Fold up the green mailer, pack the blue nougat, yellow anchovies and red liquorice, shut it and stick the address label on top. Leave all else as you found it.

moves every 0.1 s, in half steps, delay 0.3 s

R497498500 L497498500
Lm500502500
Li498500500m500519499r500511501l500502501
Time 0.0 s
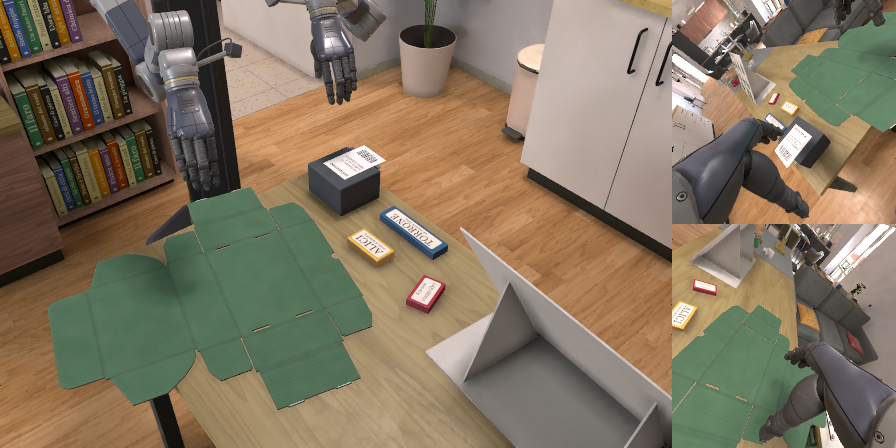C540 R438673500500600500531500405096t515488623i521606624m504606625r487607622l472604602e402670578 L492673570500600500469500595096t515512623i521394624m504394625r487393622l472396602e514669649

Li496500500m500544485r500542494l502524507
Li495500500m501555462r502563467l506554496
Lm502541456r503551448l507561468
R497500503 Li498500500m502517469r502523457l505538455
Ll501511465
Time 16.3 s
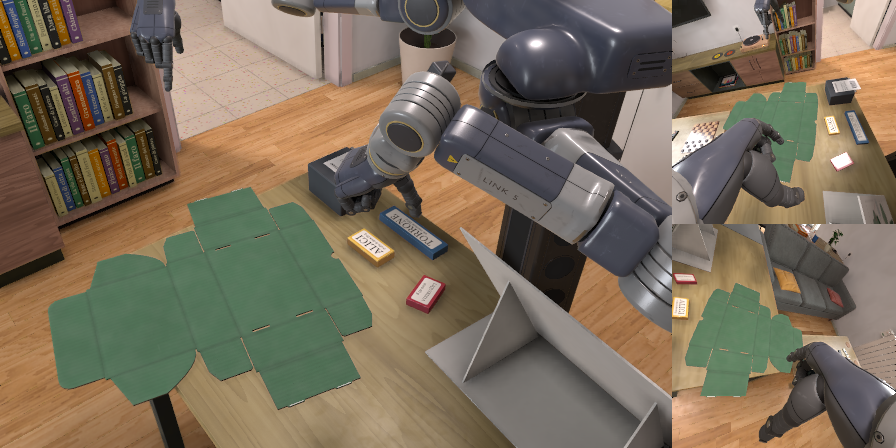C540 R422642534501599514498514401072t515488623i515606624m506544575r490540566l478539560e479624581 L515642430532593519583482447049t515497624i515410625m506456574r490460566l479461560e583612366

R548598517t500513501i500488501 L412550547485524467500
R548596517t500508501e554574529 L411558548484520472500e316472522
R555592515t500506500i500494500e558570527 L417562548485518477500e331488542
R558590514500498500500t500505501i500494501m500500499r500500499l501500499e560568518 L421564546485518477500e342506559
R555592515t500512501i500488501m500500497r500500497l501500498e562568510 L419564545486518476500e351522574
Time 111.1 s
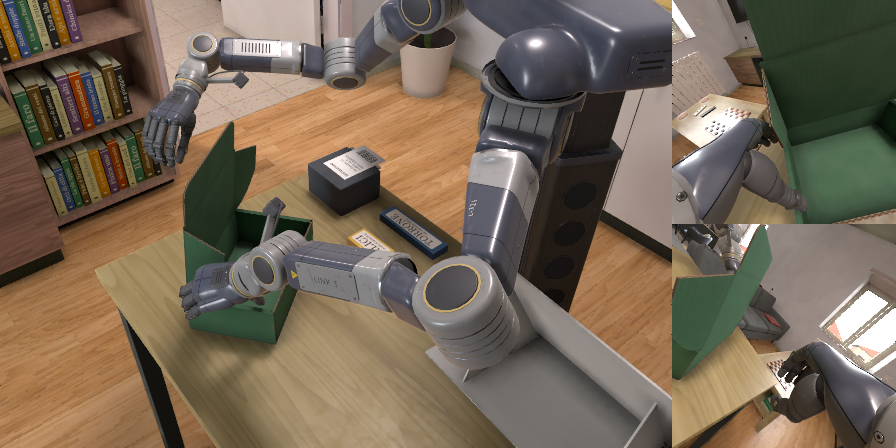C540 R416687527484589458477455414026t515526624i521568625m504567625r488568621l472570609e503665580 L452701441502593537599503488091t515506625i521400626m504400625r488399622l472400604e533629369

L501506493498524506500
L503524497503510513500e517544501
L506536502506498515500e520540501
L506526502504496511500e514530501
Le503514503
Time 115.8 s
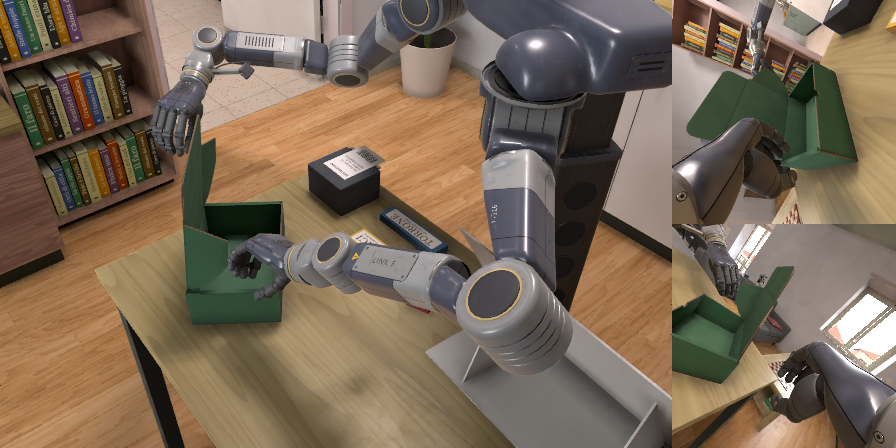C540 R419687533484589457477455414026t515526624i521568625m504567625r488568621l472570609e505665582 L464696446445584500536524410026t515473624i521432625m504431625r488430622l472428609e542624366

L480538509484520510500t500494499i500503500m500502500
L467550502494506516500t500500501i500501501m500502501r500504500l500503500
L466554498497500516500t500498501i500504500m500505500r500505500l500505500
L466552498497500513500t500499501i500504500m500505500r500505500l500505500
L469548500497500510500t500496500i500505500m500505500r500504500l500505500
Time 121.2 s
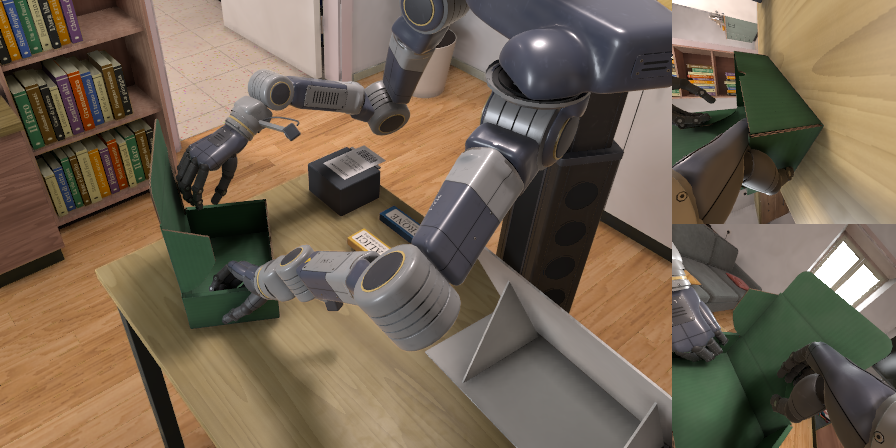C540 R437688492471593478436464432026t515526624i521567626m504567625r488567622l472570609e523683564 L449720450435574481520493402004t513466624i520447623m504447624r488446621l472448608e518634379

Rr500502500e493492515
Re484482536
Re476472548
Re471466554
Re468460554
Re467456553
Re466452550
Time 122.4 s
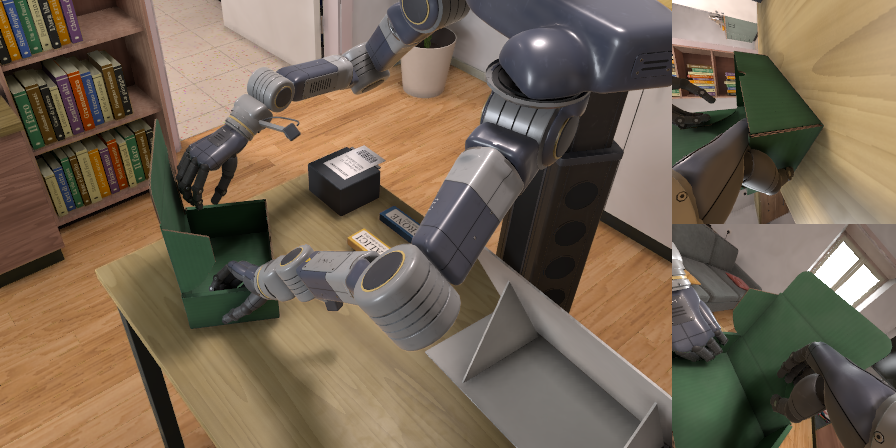C540 R437688492471593478436464432026t515526624i521567626m504567625r488568622l472570609e512668583 L449720450435574481520493402004t513466624i520447623m504447624r488446621l472448608e518634379

R587502514t500496500i500504500m500504500r500505499l500504500e576528511
R604500513500500500500t500488500i500513500m500513500r501509499l500512500e588524516
R600504507503492500500t500482500i500518500m500515500r501518500l501516500e573504524
R597514492507470498500m500515500r500516500e530472543
R593522475513452497500r500509500e480446553
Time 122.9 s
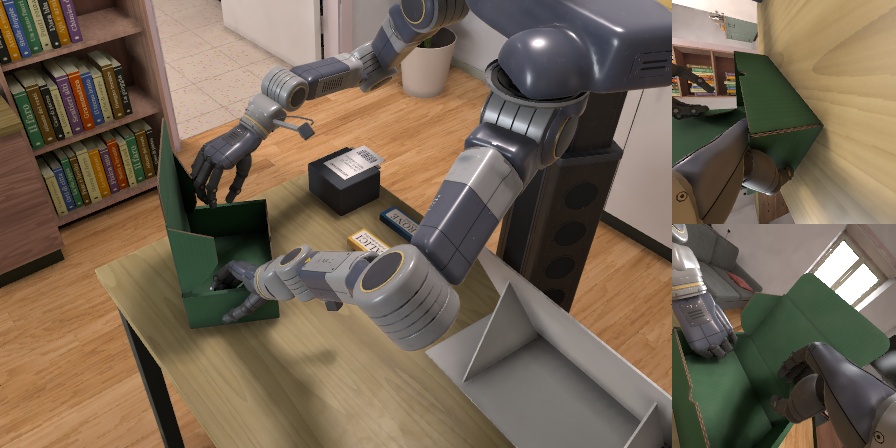C540 R446689494471593478435465433029t515525624i521569626m504569625r487571621l472571609e520671585 L449720450435574481520493402004t513466624i520447623m504447624r488446621l472448608e518634379

R592526467514442499500l500503500e446436546
R590526466514440499500
R590526466514442499500
R589524464514442499500
R588524466514442499500
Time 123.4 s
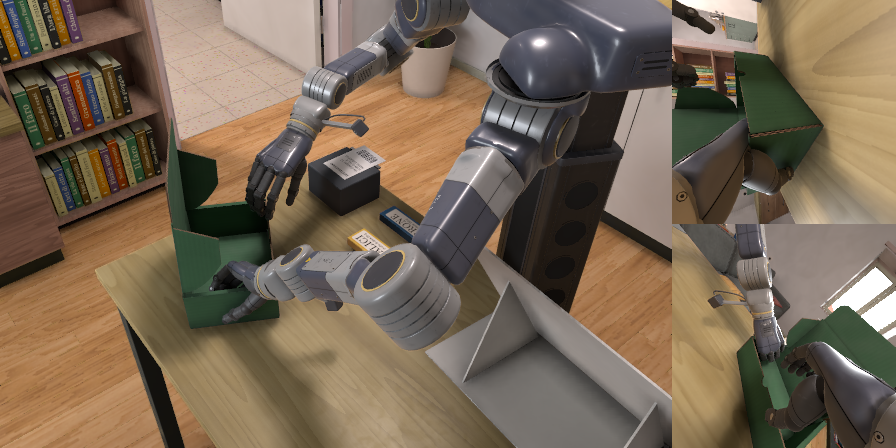C540 R473692491478595478459470414065t515507624i521586626m504587625r488588621l473588609e524663595 L449720450435574481520493402004t513466624i520447623m504447624r488446621l472448608e518634379

R588524466513442497500
R588524466513442497500
R586526465514442499500
R586526465514442499500
R589524464514444499500
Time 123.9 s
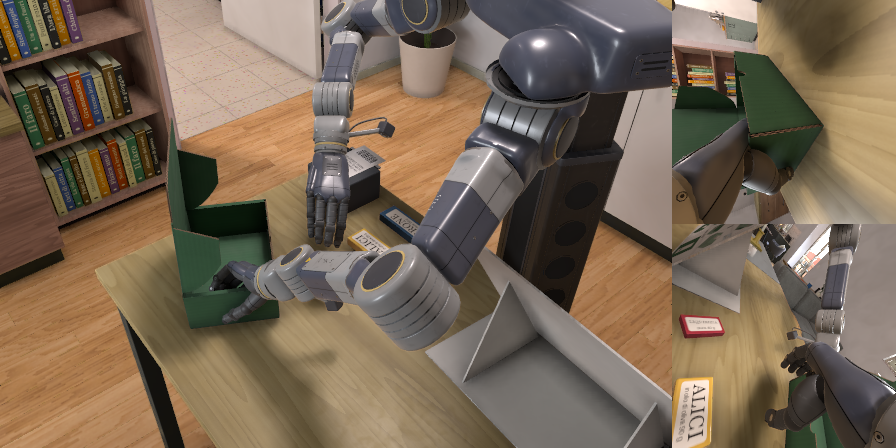C540 R498699481490598482511483402065t515506624i521587626m504587625r488588621l473588610e501650593 L449720450435574481520493402004t513466624i520447623m504447624r488446621l472448608e518634379

R589524464514444499500
R589524464511442499500
R589524464511442499500
R582520467511446499500
R551512479508468499500
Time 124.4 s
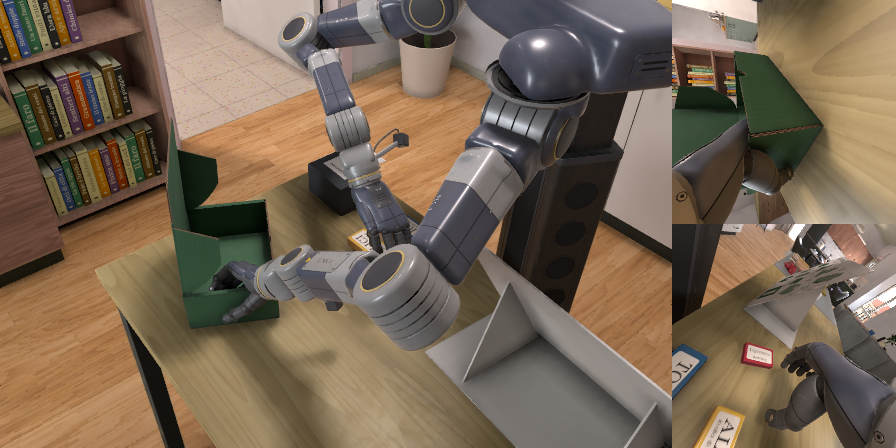C540 R523706472498600492560495420065t515506624i521587626m504587625r488588621l473588610e481649568 L449720450435574481520493402004t513466624i520447623m504447624r488446621l472448608e518634379

R518504494
R499500502498498499500
R497500503498500499500
hold
hold
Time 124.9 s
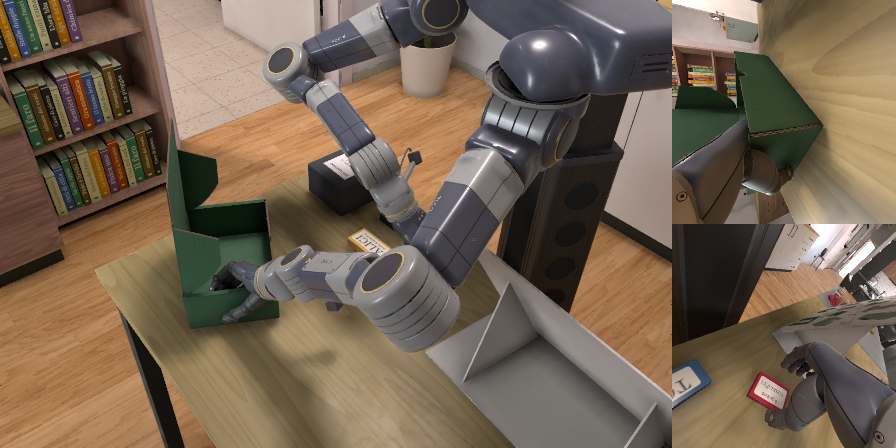C540 R539710465499600501585501447065t515506624i521587626m504587625r488588621l473588610e477651542 L449720450435574481520493402004t513466623i520447623m504447624r488446621l472448608e518634380

R498524499
R497546500t500505500i500497500m500496500r500495500l499499500e510514500
R499548502t500513500i500489500m500488500r500487500l499491500e510514500
R497538500t500513500i500489500m500488500l499492499e507512501
R497530500t500511500i500488500m500488500r500488500
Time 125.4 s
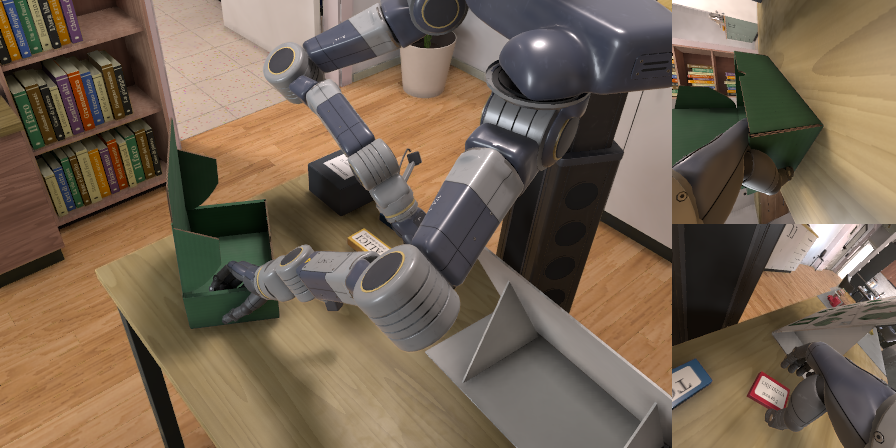C540 R539712465500600500585500447065t515506624i521587626m504587625r488588621l473588610e477652543 L449720450435574481520493402004t513466623i520447623m504447624r488446621l472448608e518634379

R499522502t500510500i500487500m500494500r500488500l500493499
R499514502t500501500i500499500m500500499r500501500l500494500
Rt501508499i499498499m500500499r500499500
Rt501515497i499497498m500499499
Rt501515497i499495498r500499500
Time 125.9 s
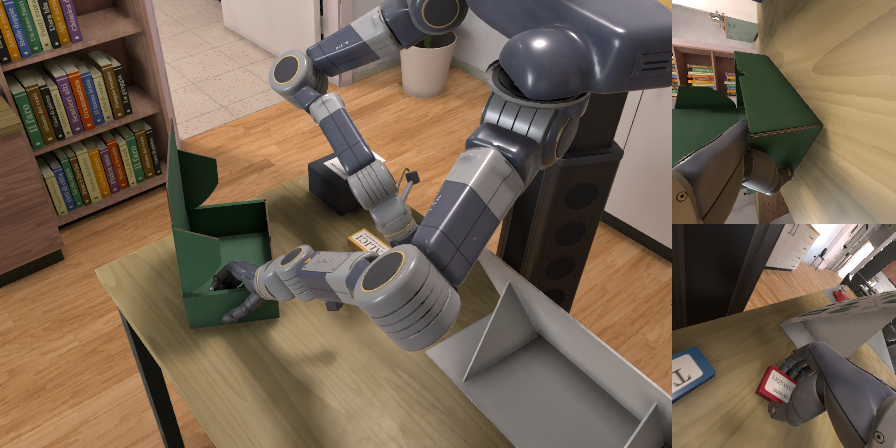C540 R539721465500600500585500447042t515517625i521574626m504574626r487573622l472577609e479655543 L449720450435574481520493402004t513466623i520447623m504447624r488446621l472448608e518634380

Rt501516497i500492499m500495500r500498500l500498500
Ri500491499
Rm500495499
hold
hold
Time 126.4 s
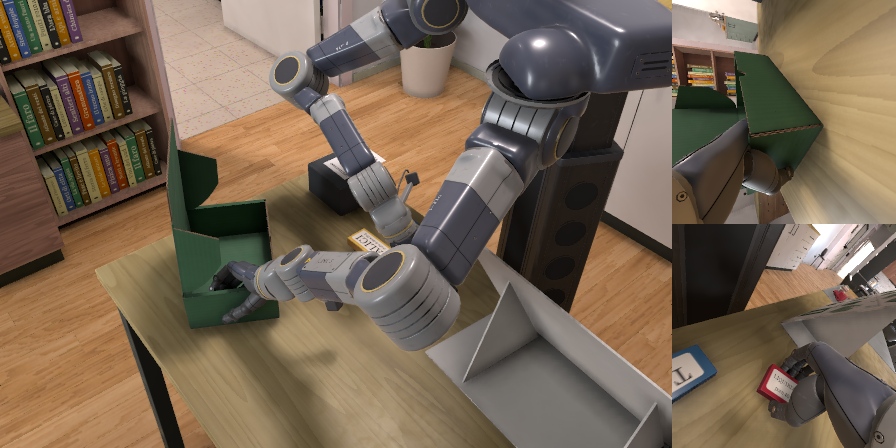C540 R539722466500600500585500447041t515519624i521575625m504575625r487574622l472571609e479655543 L449720450435574481520493402004t513466624i520447623m504447624r488446621l472448608e518634380

R496484502
R496464502
R497454500
R490454502500504500500
R456460513500522500500
R418464521500542500500e494472583
R400468527500550500500e502470595
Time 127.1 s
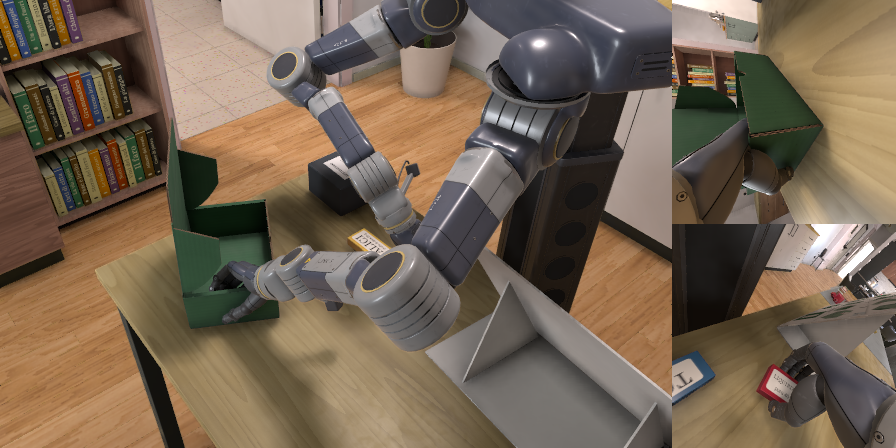C540 R539716466500600500585500447041t515518624i521575625m504574625r487574622l472571609e478653543 L449720450435574481520493402004t513466623i520447623m504447624r488446621l472448608e518634380

R400468527500550500500e512476593
R400468527500550500500e518478585
R400468527500550500500e520476576
R400470527500550500500e522476567
R402472525500550500500
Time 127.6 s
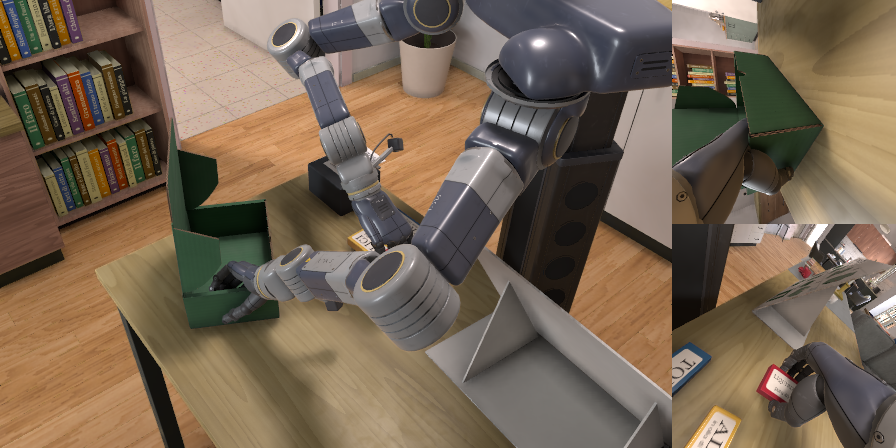C540 R519706471500600500561500421041t515518624i521575625m504574625r487574622l472571609e478647563 L449720450435574481520493402004t513466624i520447623m504447624r488446621l472448608e518634379

R399482525500552500500t499515498r500497499
R397492527500552500500
R397498527502550501500
R396500526502550501500e515498520
R395502527500550500500e511498515
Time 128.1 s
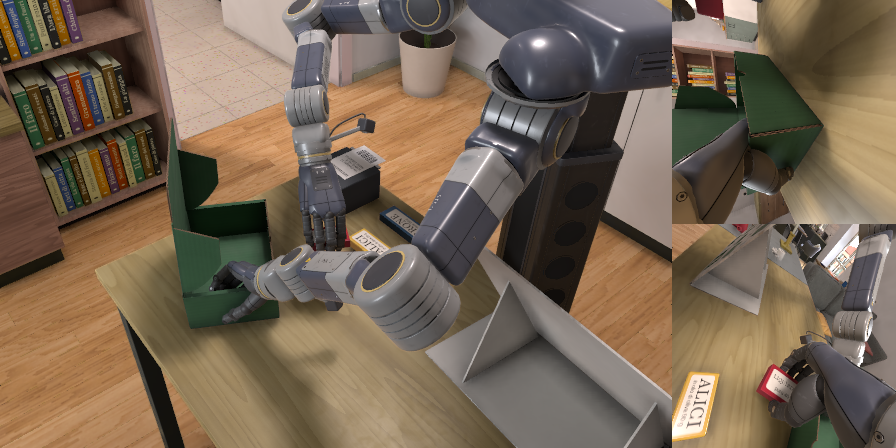C540 R492698478500600499518499402041t515518624i521575625m504574625r487574622l472571609e485642581 L449720450435574481520493402004t513466624i520447623m504447624r488446621l472448608e518634379

R395502527500552500500e510502510
R396502528500552500500
R404500525500546500500
R440500516502528501500
R481502505502510501500
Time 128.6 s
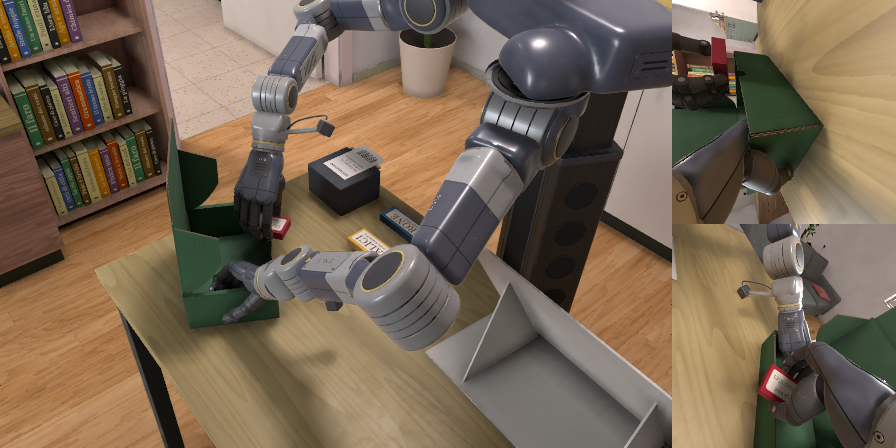C540 R464698486500600500469500405041t515518625i521574625m504574625r487574622l472571609e489642587 L449720450435574481520493402004t513466624i520447623m504447624r488446621l472448608e518634379

hold
R501500498
hold
hold
hold
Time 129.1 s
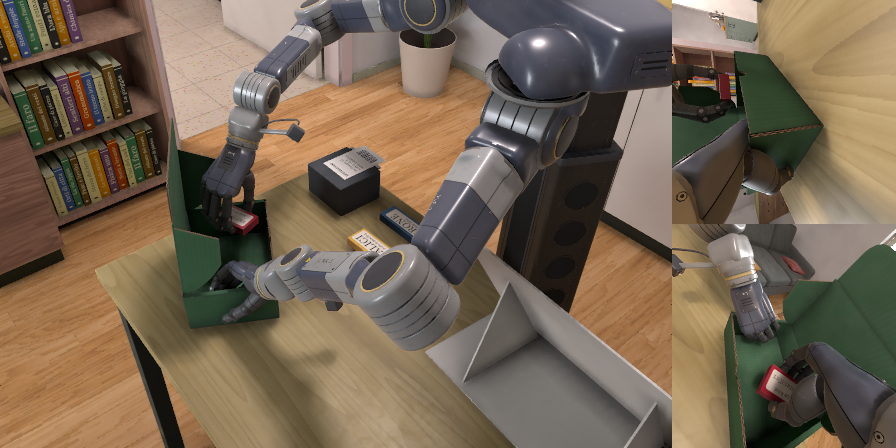C540 R451698490500600500449500414041t515518625i521574625m504574625r487574622l472571609e490644586 L449720450435574481520493402004t513466624i520447623m504447624r488446621l472448608e518634379

R500502497
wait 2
R500500500
hold
Rt500515497i500492499m500497500r501498499
Le528544497
Le539558496
Le541560497
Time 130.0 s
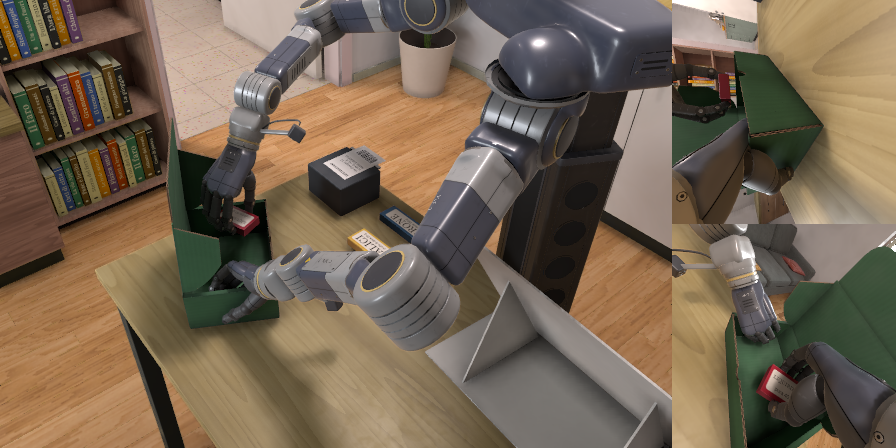C540 R451698489500600500449500414041t515518625i521574625m504574625r487574622l472571609e490644586 L449720450435574481520493402004t513466624i520447623m504447624r488446621l472448608e518634379

Le537556502
Le539556503
Le542558506
Le541556507
Le539556512
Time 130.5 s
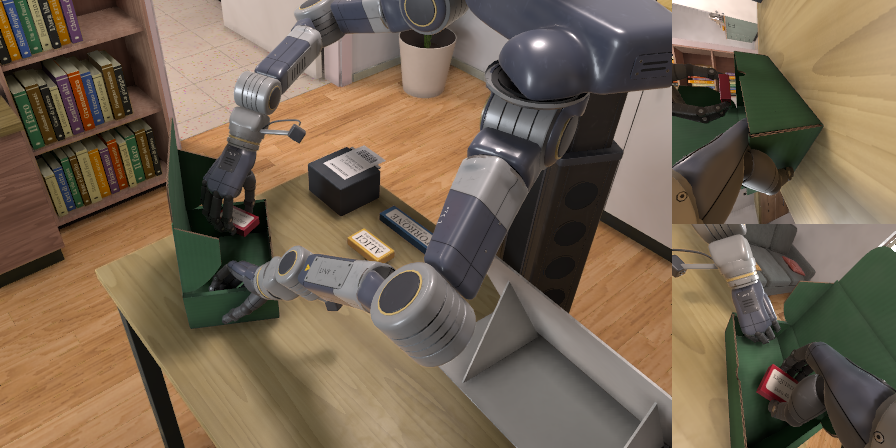C540 R451698489500600500449500414041t515519624i521575626m504575626r488574621l472571609e489644586 L449720450435574481520493402004t513466624i520447623m504447624r488446621l472448608e523641378

Le541556513
Le543556517
Le542558522
hold
Le515524513
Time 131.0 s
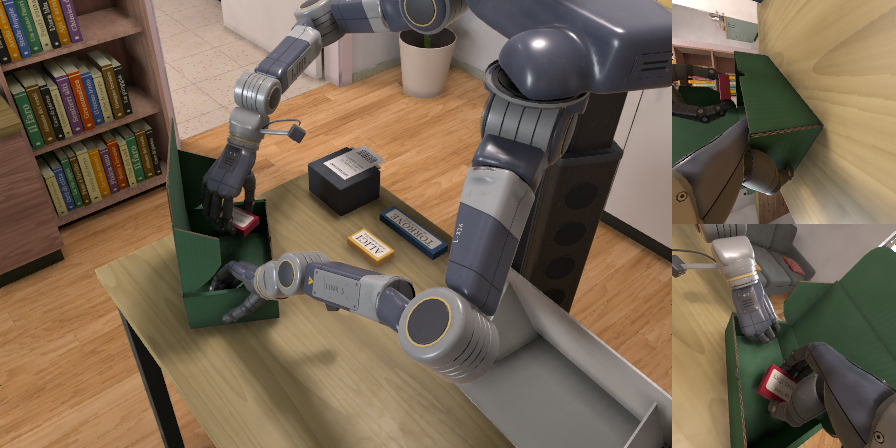C540 R451698489500600500449500414041t515519624i521575626m504575626r488574621l472571609e490644586 L449720450435574481520493402004t513466624i520447623m504447624r488446621l472448608e532651379

hold
hold
hold
R493538502 L497516497t504480493i500506498m501505498r500501500
R487574503e508528491 L501512498499502504500t501493498i500502499m500502499
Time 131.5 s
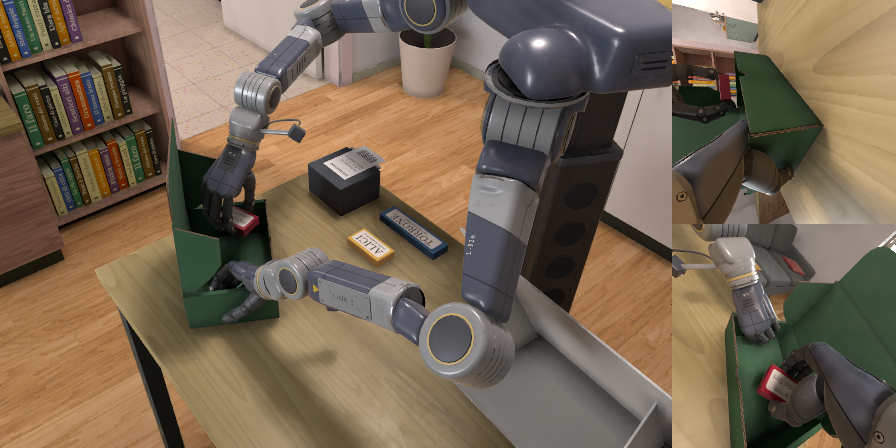C540 R451698489500600500449500414041t515519624i521575626m504575626r488574621l472571609e490644586 L449720450435574481520493402004t513466624i520447623m504447624r488446621l472448608e538658381

R487586503e510532488 L503508500499504504500t500501500i500499500m500499500r500499500l500499500
R489578501e510532485 L507500501500504503500
R496556502e507524488 L517482501502504501500t500501500i500498500m500498500r500497500l500498500
R502532501e505514494 L528462500504502498500t500502500i500497500m500497500r500496500l500497500
R504520501e504510495 L539440503506502492500t501507500i500491501m500489500r500489500l499492500
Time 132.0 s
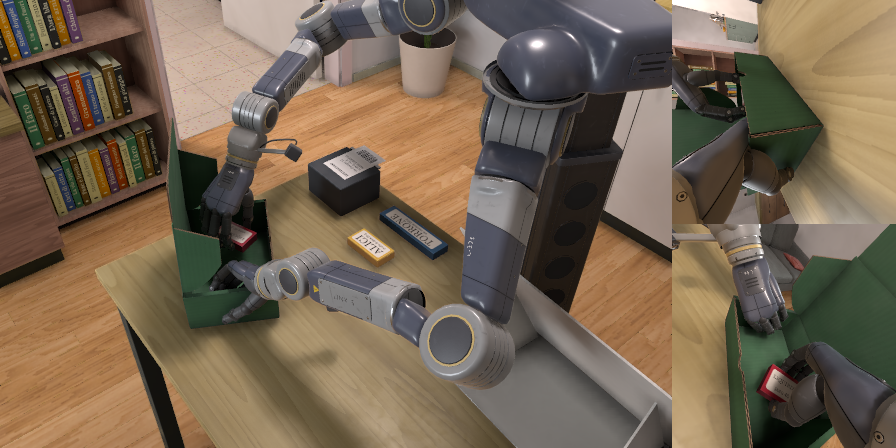C540 R449710490500600500449500414041t515519624i521575626m504575626r488574621l472571609e491649584 L449720450435574482519493402006t512468624i520446623m504446624r488446621l472448608e538658381

R504518501t500511498i500494499r500499500e502508494 L543430504510502488500t502508500i500487501m500488500r500489501l499488501
R502512501t500504500i500498500m500499500 L543426504511500486500t502504500i501491501r500491501l501490501
R500502500t500499500i500501500m500501500r500501500l500501500 L545430506508502484500i501495501m500495501l501490500
R503484500t500498500i500503500m500503500r500502500l500503500 L557452519502506478500t501508500i501490501m500490501r500489500l501487500
R506462499t500497500i500504500m500504500r500504500l500504500 L568472530496512473500t501516501i500483501m500485501r500485500l499483500
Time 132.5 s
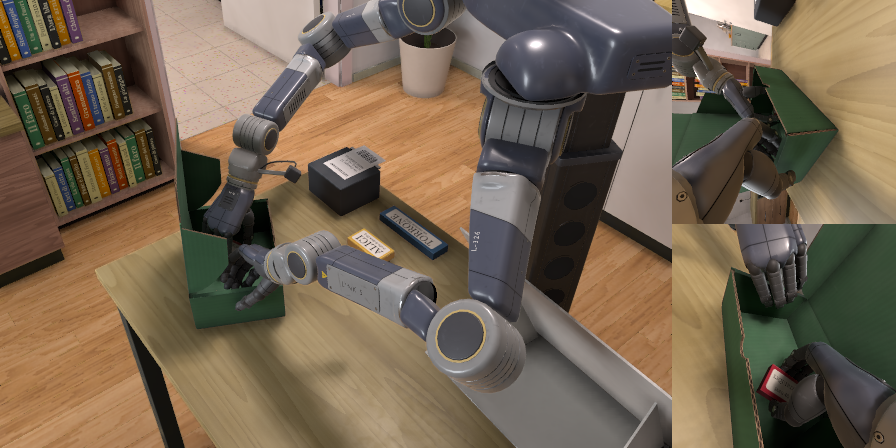C540 R448721490500600500449500414041t515518624i521575626m504575626r488574621l472571609e493653582 L457709451439579487517497401023t513474624i520437624m504436624r488436621l472439609e540649375

R517440498t500496500i500504500m500505500r500505500l500505500 L573480537496514471500m500486500r500486500l500487500
R529430496t500493500i500507500m500507500r500508500l501511500 L573482537496514471500i500492500r500492500
R538424492e493474512 L573484537494514469500l501496500
R538422498t500498500i500502500m500502500r500503500l500507500e493470515 L572486539493516471500i500499500m500498500r500498500l500496500
R533430535497504497500t500492500i500508500m500508500r500508500l500509499e521472543 L569504552495530475500t500503500i500497500m500497500r500496500l500496500
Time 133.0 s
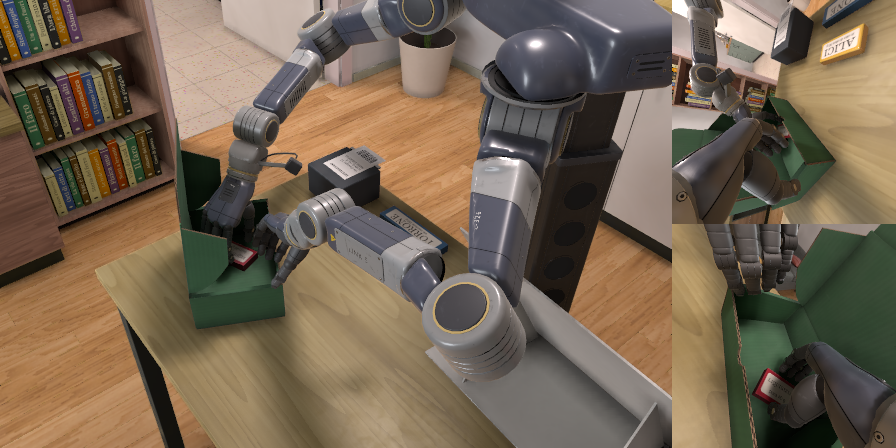C540 R450714490500600500449500414049t515514625i521579626m504579626r488578621l472575609e492651584 L474697457457590492509495401055t515488625i521418626m504419626r487419622l472418609e535635370

R527442574491510495500t500484500i500516500m500516500r500516500l499515496e556472570 L565526566497548479500m500497500r500497500
R526446594489512494500t500482499i500517499m500519499r500519500l500515494 L561536574498554480500l500498500
R525446598489510494500t500487498i500510499 L561536574498554480500
R525446596492510494500i500505499r500506500l500506497 L562536572500556482500
R525446593492512494500 L562536572500556482500
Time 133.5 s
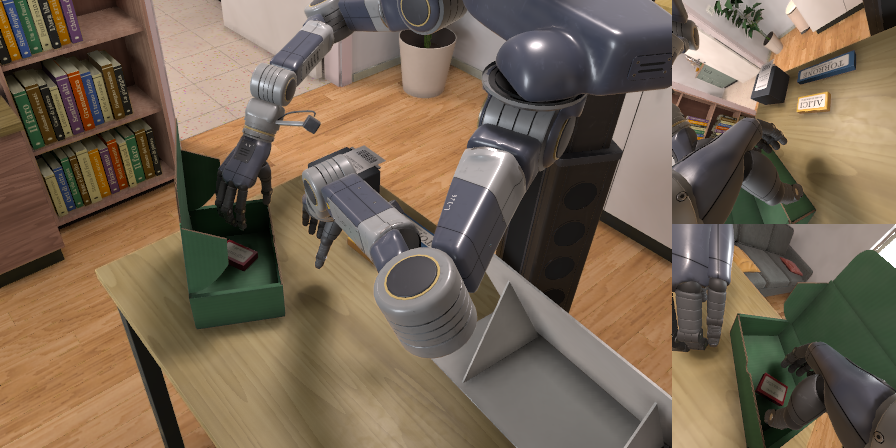C540 R458694496501600497446498416074t515502625i521592626m503591626r488592622l473592608e498644594 L493697470478597495481490402064t515493625i521414626m504414625r487413622l473411609e521631376

R523446592491512495500i500502500 L560536572500554482500e436536600
R521450587491510495500 L556532567498550483500
R515468554e558482517 L535518542499532489500
L514506514
hold
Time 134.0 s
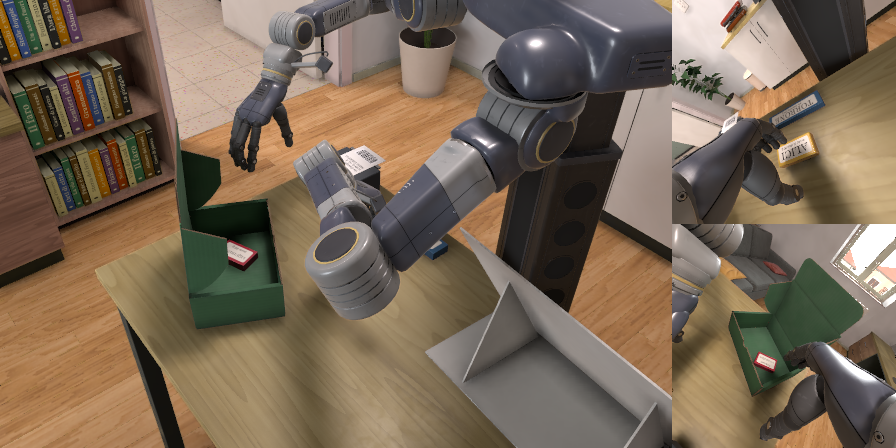C540 R465680522504599488437494423096t515489623i521604625m503604625r488605622l472603603e525636611 L510708490495600500434497425066t515494625i521413626m504413625r487413622l473410609e502640398

R501500496
hold
hold
hold
R501500498
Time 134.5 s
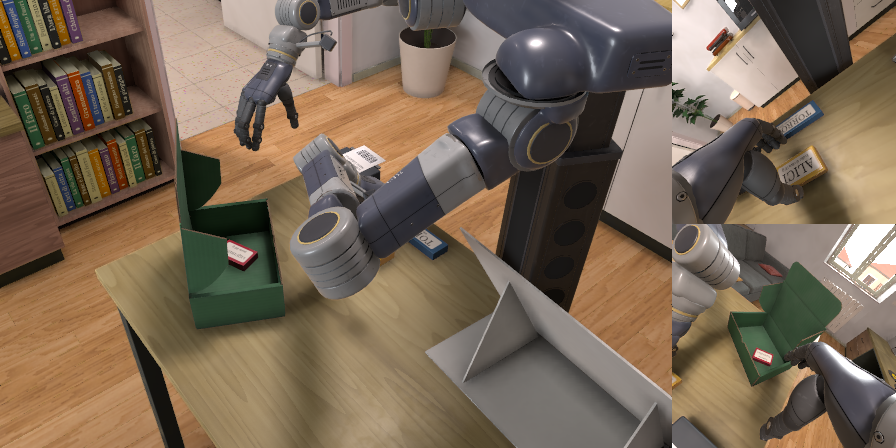C540 R467676529506599486435493424096t515489623i521604625m503604625r488605622l472603603e533634613 L515710495500600500424500435066t515494625i521413626m504413625r487413622l473410609e499643407

hold
hold
hold
hold
hold
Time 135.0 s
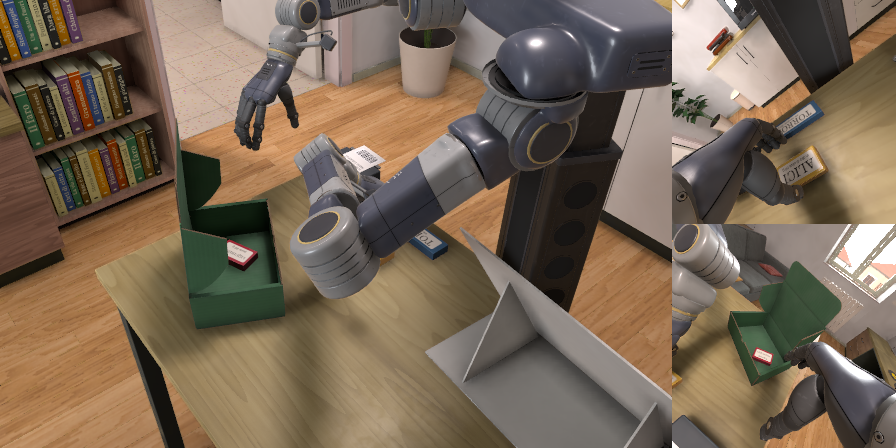C540 R467676529506599486435493424096t515489623i521604625m503604625r488605622l472603603e533634613 L515710496500600500424500435066t515494625i521413626m504413625r487413622l473410609e499643407

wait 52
L501522498500502500500
L500544500t500498500i500503500m500504500r500504500l500503500
L502546501500502500500t500490500i500511500m500512500r500512500l500511500
L503536500i500511500m500512500r500512500
L501528498t500491500i500512500m500512500r500512500
L501520498t500491500i500513500m500512500r500512500l499508499e500504503
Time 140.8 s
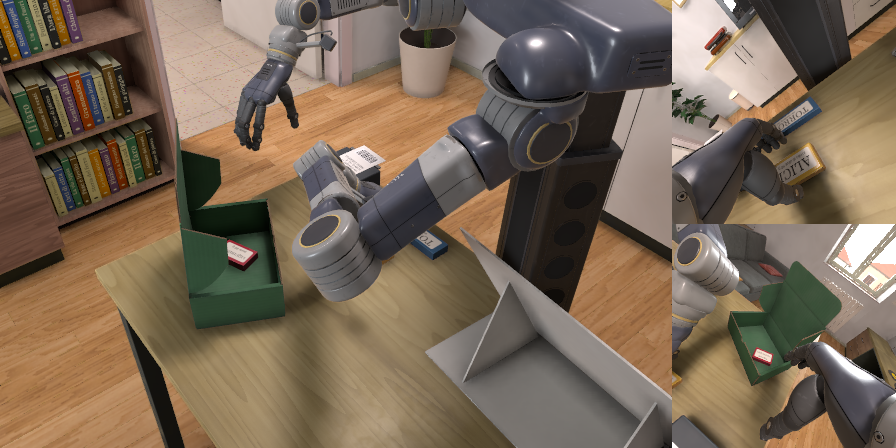C540 R467676529506599486435493424096t515489623i521604625m503604625r488605622l472603603e533634613 L515715496500600500423500436065t515493625i521414626m504414625r487413622l473412609e499646408

L501512498t500501500i500504500m500501500r500506500
Lt500494499i500501499r500501499l500505500
Lt500487498i500502499m501499499r500501499
Lt501482497i500504499m501502499
Lt501485498i500506499r500501500
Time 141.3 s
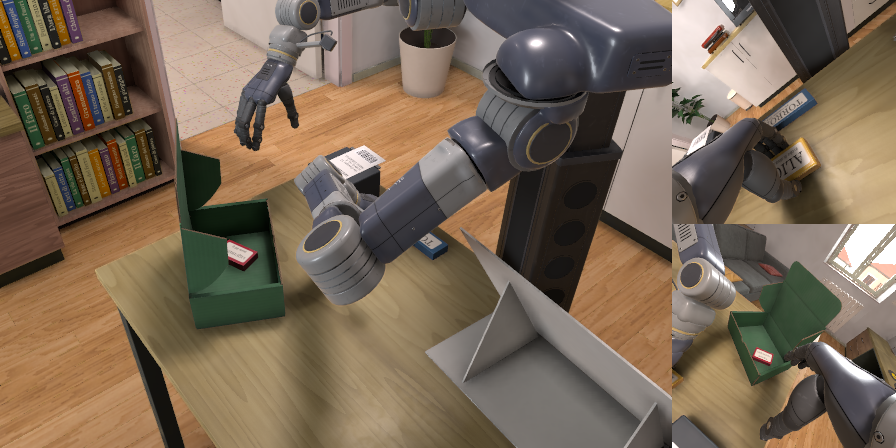C540 R467676529506599486435493424096t515489623i521604625m503604625r488605622l472603603e533634613 L515721496501600500423500436045t515488625i521428626m504428626r487429622l472427609e500648409

Lt500483497i500509498m500506498l500503500
hold
L504500498t500484498m500506499
hold
hold
hold
